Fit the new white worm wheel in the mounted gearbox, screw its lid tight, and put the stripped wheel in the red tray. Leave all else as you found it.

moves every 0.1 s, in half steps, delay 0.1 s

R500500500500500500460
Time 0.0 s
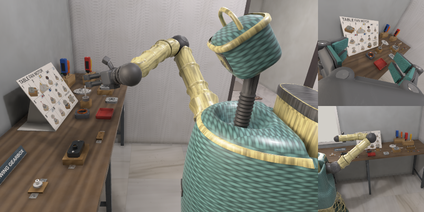C523 R438572491432530567569496572112e531540560

R500500500500500500460
R501500498500500500460
R501498498500500500475
hold
hold
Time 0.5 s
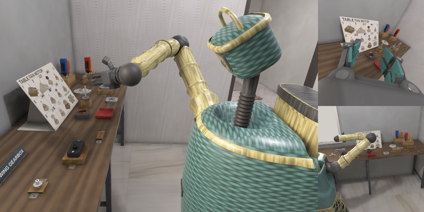C523 R438572491432530567569496572062e531540560

hold
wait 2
B500500496
B500500488
B500500480
R502500501 B500500472
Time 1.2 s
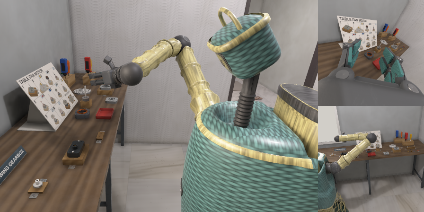C523 R441572496434530569571496570062e536540561

R502500501 B500500465
B500500458
B500500451
B500500445
R502500501 B500500440
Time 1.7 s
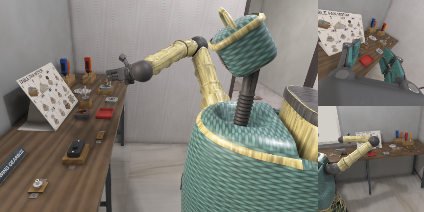C523 R460572517446530579582496557062e564540566

B500500434
B500500429
R501498498 B500500426
B500500423
B500500421
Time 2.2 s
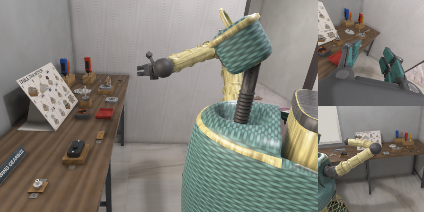C523 R497572545470530591594496533062e611541564

B500500419
B500500417
B500500417
B500500418
B500500419
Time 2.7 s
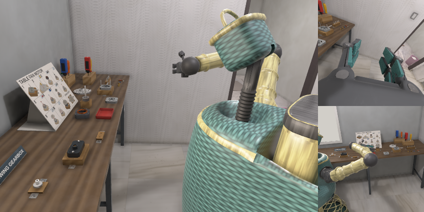C523 R547572563499530595600496502062e661541546

B500500421
B500500424
B500500428
B500500432
B500500437
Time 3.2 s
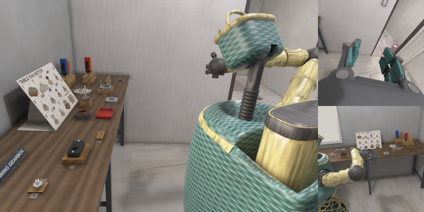C523 R595572565526530592597496474062e700541516

B500500442
B500500448
B500500454
B500500462
R496500501 B500500469
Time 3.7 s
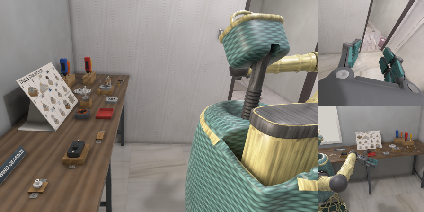C523 R626572559543530585590496456062e720541492

B500500476
B500500484
R497498501 B500500492
B503500498
B511500500
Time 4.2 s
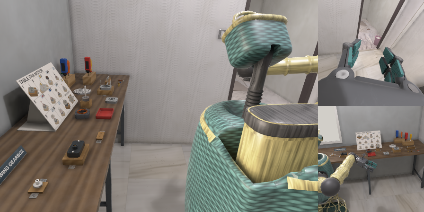C523 R634572557547530583587496452062e724540485

B521500501
B531500500
B541500500
B550500500
B556500500
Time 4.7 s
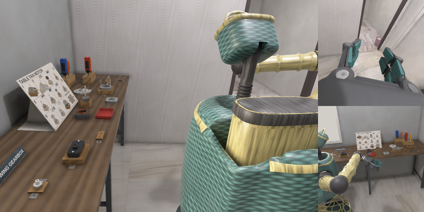C523 R630572575547530583587496452062e720540503

B561500499
B565500499
B568500500
B567500500
B564500499
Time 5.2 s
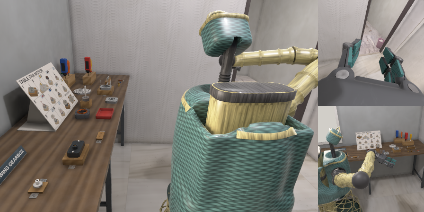C523 R623572610547530583587496451062e713540537

B561500499
B556500500
B549500500
B540500500
B530500500
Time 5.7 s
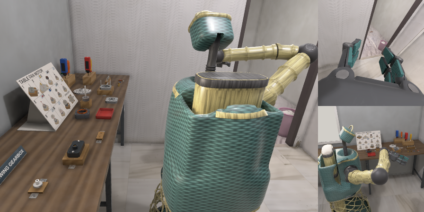C523 R618572638548530583587496451062e707540565

B520500500
R499498496 B510500500
B502500504
B499500512
B499500522
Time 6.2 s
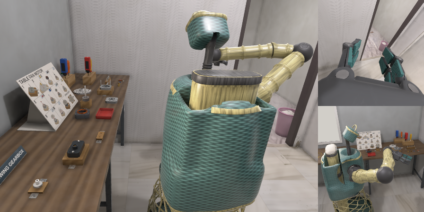C523 R615572643546530584588496453062e705540572

R495502503 B500500532
B500500542
B500500550
R498498499 B499500558
B499500565
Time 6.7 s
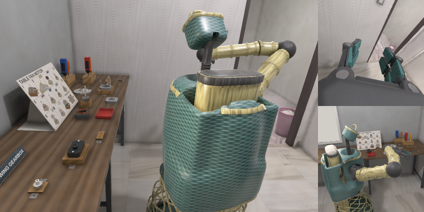C523 R587572650532530590595496468062e688540595

R496498499 B500500570
B500500574
B500500578
B500500580
B500500580
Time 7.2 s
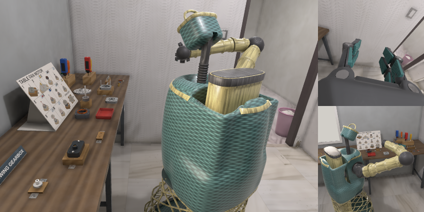C523 R538572651505530595600496496062e651540627

R498500499 B500500579
B500500577
B500500573
B500500568
B500500562
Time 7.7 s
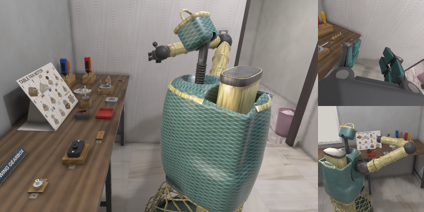C523 R492572637478530593597496524062e606540646

B500500555
R503500499 B500500548
B500500539
R502498501 B500500529
B500500519
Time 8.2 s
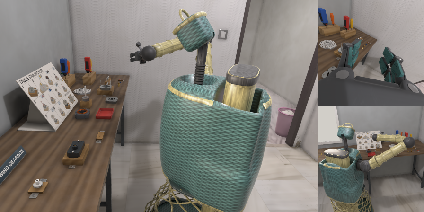C523 R467572624463530588592496540062e579540652

R502500501 B500500510
R504500501
hold
hold
hold
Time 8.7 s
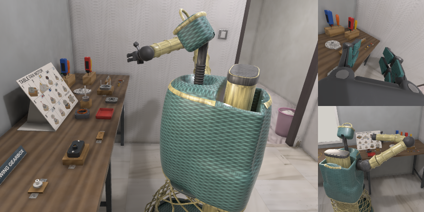C523 R465572622461530587591496542062e576540652

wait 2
R494500500499500497500
R486500504497498495500
R477502505497496491500
R470502507495494488500e484504503
R461502509494494485500e477508505
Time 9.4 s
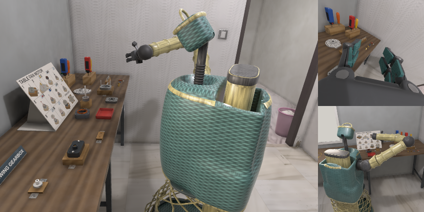C523 R462572624461534586590492544062e574540652

R453504510493492483500e473508506
R446504512492488480500e473506504
R439504514490486480500e471508505
R432506516488484479500e467510506
R427508516488482477500e462512507
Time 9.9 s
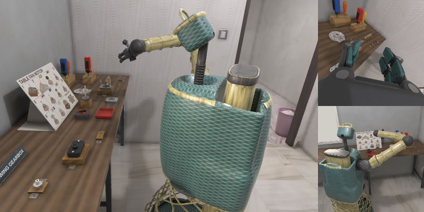C523 R447574627461548579583481553062e566542653

R421508516487478477500e460514506
R417508517484476478500e458518507
R412510518483474480500e455520509
R407510520485470482500e453524508
R405510522483468486500e453528508
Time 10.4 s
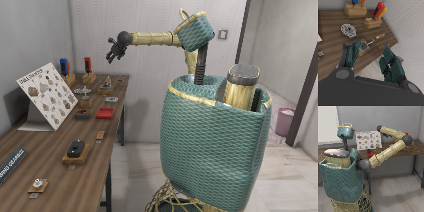C523 R425576632458567562564474572062e553546655

R405510522483468488500e451530507
R402510523483466493500e449532507
R402510525482466496500e451536507
R404510530484466499500e451538507
R405510534484466503500e451542507
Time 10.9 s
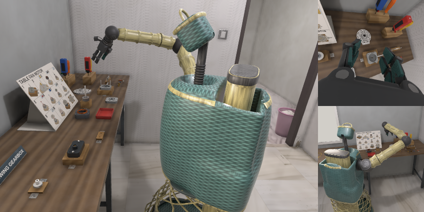C523 R398580639450579535537483591062e538555656

R406512537487468508500e454544506
R411512542488472511500e456546505
R416512546489474513500e457546503
R421514550490476518500e461548504
R426514554492478518500e465548503
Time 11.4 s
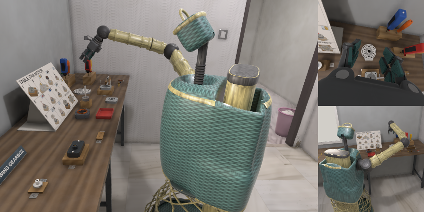C523 R374583650438578510512497599062e525567657

R433516558496482520500e463546503
R438518560498486520500
R446520562498490520500
R454522563498492520500
R462522559500494519500
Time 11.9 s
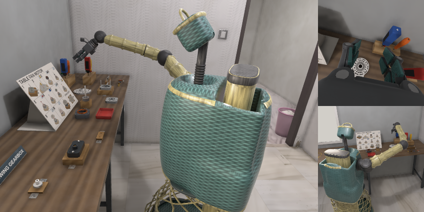C523 R357589667426567496497502600062e516578657

R469522557501496517500
R474520553501498515500
R478520548502500513500
R483518539503502511500
R488516532502502507500
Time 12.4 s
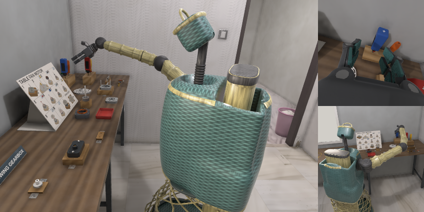C523 R349595682417556494494501600062e511587657

R493508523503500505500
R496506513501500504500
R498502506
hold
hold
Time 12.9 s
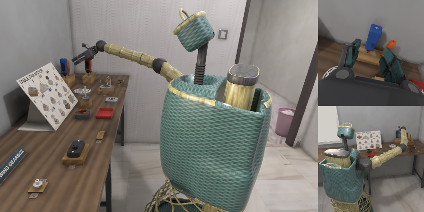C523 R348597687415553495494500600062e510589656

hold
hold
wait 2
R499498496
R497498495
hold
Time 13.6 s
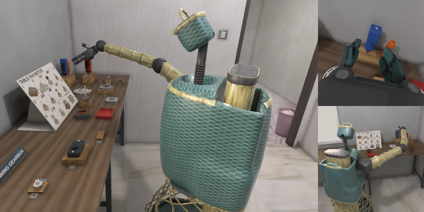C523 R348597686415553495494500600062e510589656

hold
hold
R488508498501500503500
R472522497500502506500
R453536497499502508500
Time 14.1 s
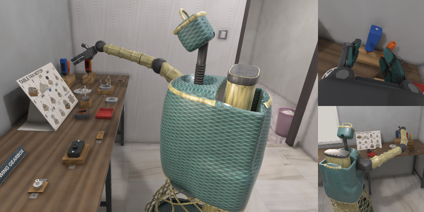C523 R345599686414551496495500600062e508591655

R442542496501502509500
R434542495500502506500
R434538495
R442530496
R455522496
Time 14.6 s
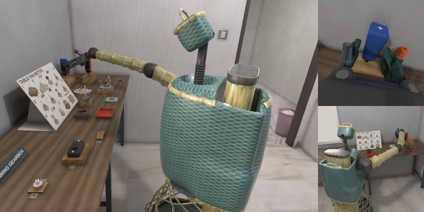C523 R328610685412548496495500600062e491598646

R467512498
R476510496
R487506496
hold
R501498498
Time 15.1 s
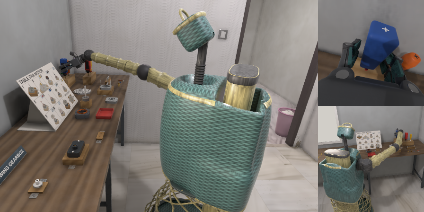C523 R323613685412547496496500600062e483599640

R501498498502500501460
R498500499502500501460
R501500503500500500460
R502498501500500500460
R502498501500500500490
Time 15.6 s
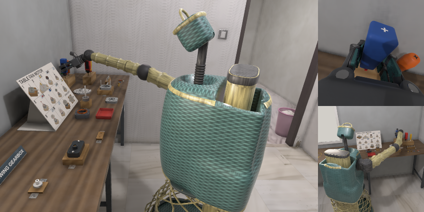C523 R323613685412547496496500600041e484599640

R503500499500500500490
R501500498500500500490
hold
hold
hold
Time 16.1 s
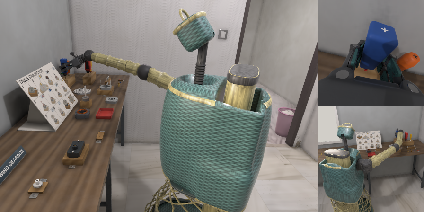C523 R323613685412547496496500600041e484599640

hold
R500480500
R501456498
R501428496
R504416495
R508410496
R516410495
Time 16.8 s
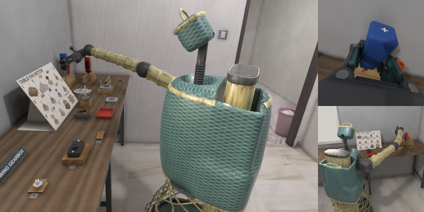C523 R323598685412547496496500600041e482590637

R544414489500496500500
R569424480500492500500
R582436468500490500500
R581446453500488500500
R572458429500488500500
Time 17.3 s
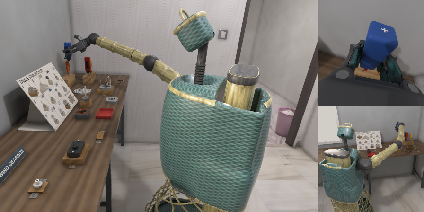C523 R338578680412547492491500600041e502582651

R562472413500488500500
R552486403500486500500
R543494398498486499500
R538498395498488499500
R537498392500488500500
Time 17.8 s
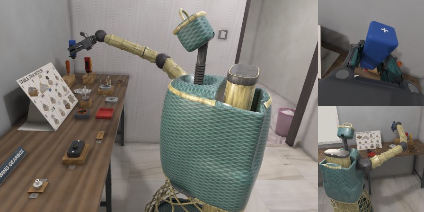C523 R353573656413547483481500598041e519580659

R537498392501486498500
R535500392499486497500
R535502392498488499500
R537500392500488500500
R537498392500486500500
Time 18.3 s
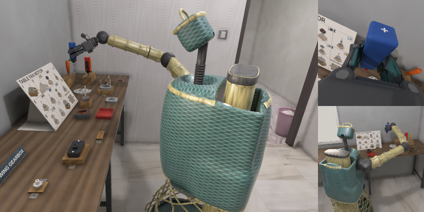C523 R362573628415547475471500596041e526578661

R535500392500486500500
R536500394500488500500
R536498394500488500500
R536500394500488500500
R536506394501488498500
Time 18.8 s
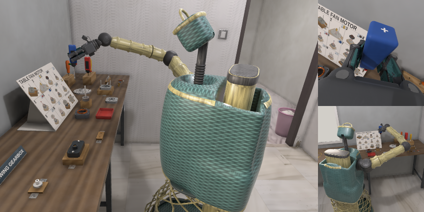C523 R372573599418547466461499592041e528575661

R536506394500490500500
R536504396500490500500
R536508394498490499500
R536508396498490499500
R536510396500490500500e480490489
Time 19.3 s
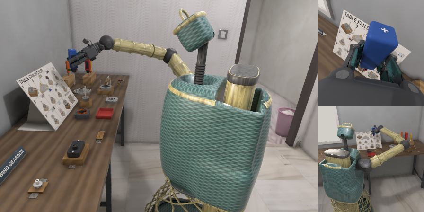C523 R382575571422547458453500588041e526570658

R538512397500490500500
R536516396500490500500
R535514398500492500500
R535516398500492500500
R537516399500492500500
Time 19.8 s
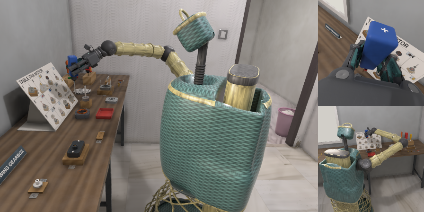C523 R392579543425547452446500584041e519565654

R537518400500492500500e458486474
R535518398500492500500e452488472
R535520398500492500500e449488469
R535520398500492500500e446490466
R537520400500492500500
